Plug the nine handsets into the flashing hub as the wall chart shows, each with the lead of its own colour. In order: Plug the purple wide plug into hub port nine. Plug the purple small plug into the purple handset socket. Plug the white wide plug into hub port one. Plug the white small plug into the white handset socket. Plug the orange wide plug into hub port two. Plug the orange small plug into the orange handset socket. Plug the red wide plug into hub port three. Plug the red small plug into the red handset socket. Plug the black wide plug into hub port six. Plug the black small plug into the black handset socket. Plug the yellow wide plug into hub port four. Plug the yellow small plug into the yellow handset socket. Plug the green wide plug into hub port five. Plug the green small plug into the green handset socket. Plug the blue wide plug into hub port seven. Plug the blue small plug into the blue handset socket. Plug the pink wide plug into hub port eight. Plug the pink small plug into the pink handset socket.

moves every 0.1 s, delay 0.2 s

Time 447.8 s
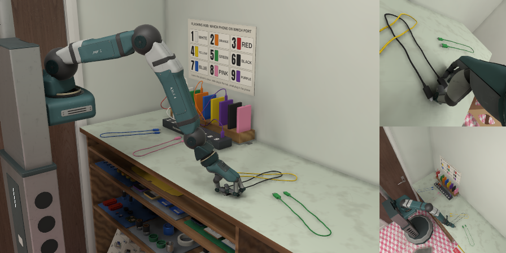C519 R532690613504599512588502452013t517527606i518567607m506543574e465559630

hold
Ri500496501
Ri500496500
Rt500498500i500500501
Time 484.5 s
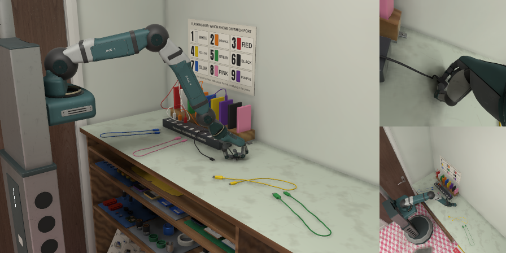C519 R545689691504599517600497497005t518532606i518560608m506544570e469563672

R500499500
Rm500500497
hold
R499498500t500503498i501494497
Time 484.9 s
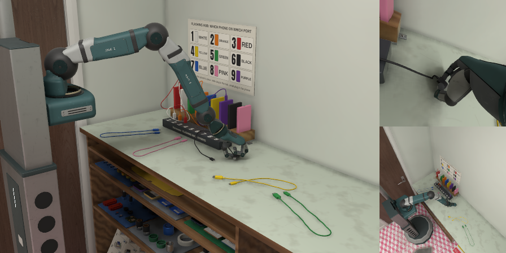C519 R545688691504599517600497497005t518532606i518560608m506544567e469562672

R499489503500499500500t500506497i502492496
R499478508499498500500t500508496i502490494
R498475513497493499500t501508496m500501499
R496479517494489498500t502509495i502489494
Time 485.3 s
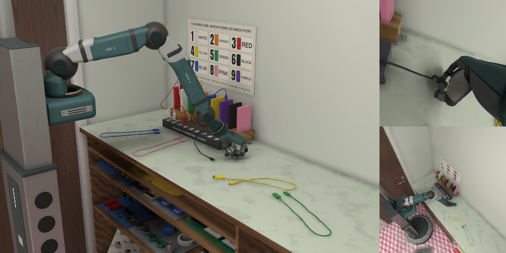C519 R545686692504599517600497498004t518532606i518559608m506544565e468561672

R496485519492487498500m500501499
R496490518491486498500m500500499
R495493518491485497500
R495495519491485497500
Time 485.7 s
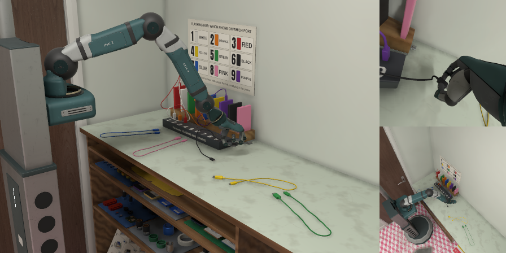C519 R543677698504599509599494512004t517533606i519559608m506545564e465553675

R494497519491485497500
R493499519491485497500
R492501519492485497500
R491502519492485496500
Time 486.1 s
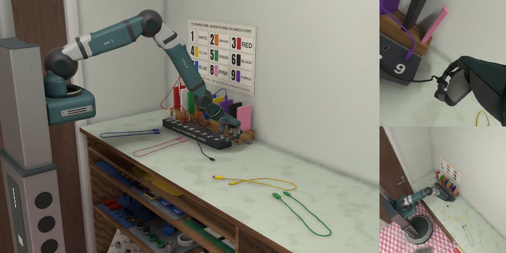C519 R541675706509599496592493537004t517533606i519559608m506545563e463551680

R491503519492485496500
R492502518492486497500
R495501511495492498500
R498501504499497499500
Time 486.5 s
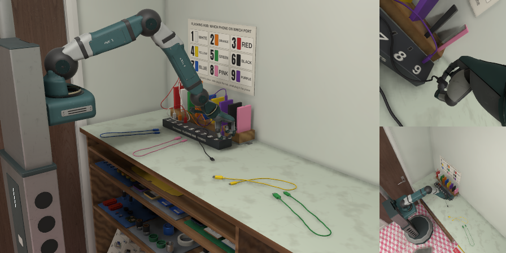C519 R538675712516598487583494555004t517533606i519559608m506545563e462551684

hold
hold
R500506501
R500511500t502508496i501490495
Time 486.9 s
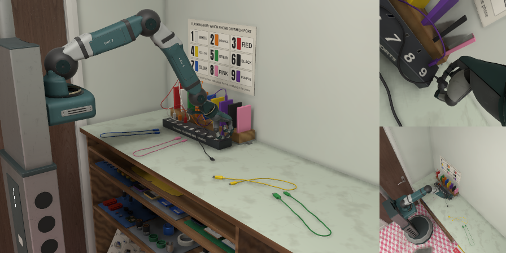C519 R537676715519597484579495562004t517533606i519559608m506545563e461552685

R500513500t502507497
R500512500i501491496
R499512500t501506497
R499511500
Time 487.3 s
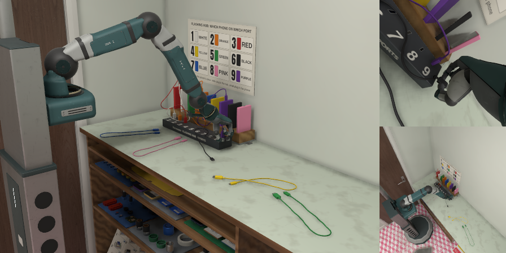C519 R537679715519597484579495562004t518533606i519559608m506545563e462555686

R499510500i500492496
R499508499
R500502499
R501496499
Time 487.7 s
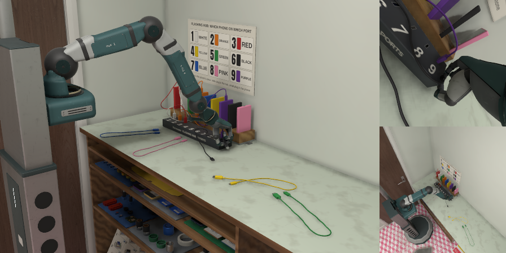C519 R537684715519597484579495561004t519532607i519559608m506545563e464558686

R501488499
R501483499
R500480499500500500500
R500481500
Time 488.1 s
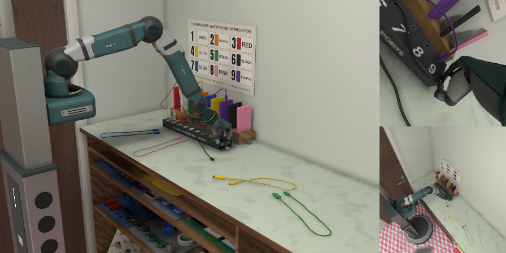C519 R537682715519597484579495562004t519532607i518559608m506545563e463557686

R500488500
R500496500
hold
hold
